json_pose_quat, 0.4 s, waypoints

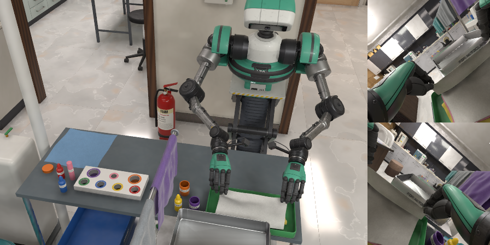R 767 -92 120, 53 9 -84, 83 14 54, 0, tips 13 37 126, 20 51 126, 4 49 126, -13 47 122, -28 48 109. L 763 123 120, 53 -8 -84, -83 15 -54, 0, tips 15 -42 125, 21 -51 126, 4 -48 126, -12 -47 121, -28 -49 109. Base. Camera 1721 -61 1115, -79 -15 -59, -20 98 1
{"right": {"position": [0.767, -0.092, 0.120], "rotation": [0.180, 0.619, 0.734, 0.215], "gripper": 0.000, "thumb": [0.013, 0.037, 0.126], "index": [0.020, 0.051, 0.126], "middle": [0.004, 0.049, 0.126], "ring": [-0.013, 0.047, 0.122], "little": [-0.028, 0.048, 0.109]}, "left": {"position": [0.763, 0.123, 0.120], "rotation": [0.185, -0.617, 0.735, -0.210], "gripper": 0.000, "thumb": [0.015, -0.042, 0.125], "index": [0.021, -0.051, 0.126], "middle": [0.004, -0.048, 0.126], "ring": [-0.012, -0.047, 0.121], "little": [-0.028, -0.049, 0.109]}, "base": [0.000, 0.000, 0.000]}

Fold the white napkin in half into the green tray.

{"right": {"position": [0.747, -0.092, 0.100], "rotation": [0.172, 0.621, 0.736, 0.205], "thumb": [0.017, 0.059, 0.117], "index": [0.019, 0.038, 0.121], "middle": [0.005, 0.042, 0.123], "ring": [-0.013, 0.047, 0.121]}, "left": {"position": [0.741, 0.122, 0.099], "rotation": [0.175, -0.620, 0.738, -0.200], "thumb": [0.017, -0.061, 0.117], "index": [0.020, -0.039, 0.121], "middle": [0.004, -0.042, 0.123], "ring": [-0.012, -0.048, 0.122]}}
